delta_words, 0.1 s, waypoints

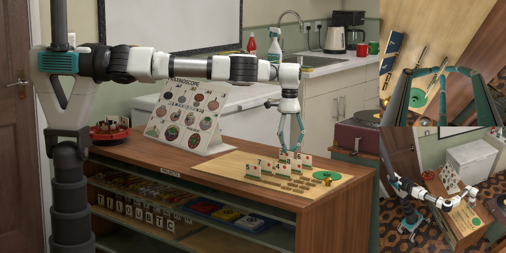R 367 655 2210, 0 100 0, 64 0 77, 17, tips 0 -15 199, 13 8 199, -13 8 199. Base. Camera 1543, 0 25 97, 100 0 0

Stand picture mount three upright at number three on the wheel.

R down 9 tipaway 0 open 1i499500500m501500500 B500500500
